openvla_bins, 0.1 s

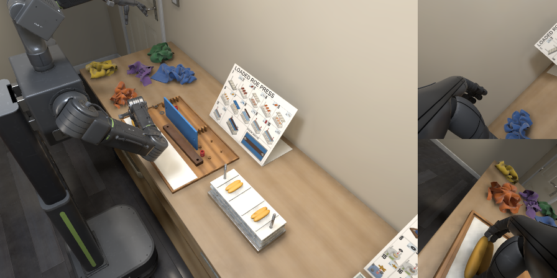R -371 -86 1559, 0 70 71, -41 -65 64, 67, tips 12 0 105, 20 80 106, 5 79 105, -8 34 55, -18 32 50. L -334 -556 1431, 17 63 76, -86 47 -19, 81, tips 13 10 103, 18 -89 104, 3 -90 105, -11 -90 102, -24 -88 86. Base. Camera 1082, 0 -70 -71

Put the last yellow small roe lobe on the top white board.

128 128 128 128 128 128 255 128 128 128 128 130 128 128 129 128 128 128 128 128 128 128 128 128 128 128 128 128 255 128 128 128 128 128 128 128 128 128 128 128 128 128 128 128 128 128 128
